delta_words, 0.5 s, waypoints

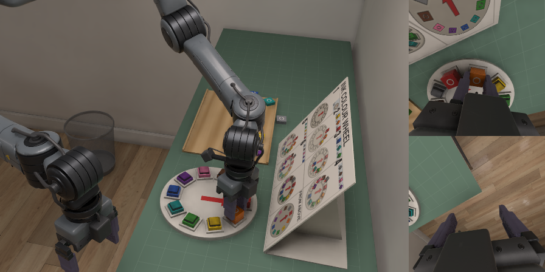R -198 684 515, 0 100 0, -53 0 -85, 94. L 92 794 737, 0 100 0, -72 0 -69, 31. Base. Camera 1641, 1 61 79, 100 -2 0

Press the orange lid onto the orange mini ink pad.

R right 0 L right 1 down 7 open 15 B500500500
